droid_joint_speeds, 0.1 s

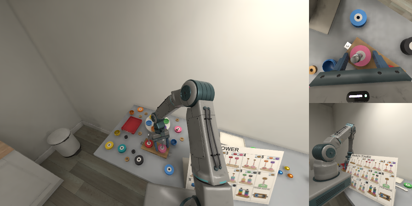R joints -8 49 23 108 -20 55 17, 407 163 45, -41 -20 -89, -43 90 0, 69. Torso joints 609. Base. Camera 8 162 780, 75 10 -65, 13 -99 0

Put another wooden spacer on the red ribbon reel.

[0.06, -0.32, 0.10, 0.05, 0.14, 0.26, -0.06, 0.38, 0.000, 0.000, 0.000, 0.00]
